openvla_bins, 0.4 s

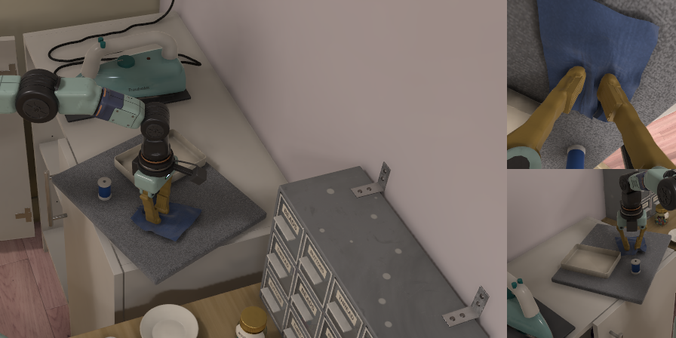R -187 82 1646, -6 74 67, -45 57 -68, 15. Camera 1233, 11 -72 -68

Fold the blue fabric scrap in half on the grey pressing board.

127 129 129 128 128 128 20
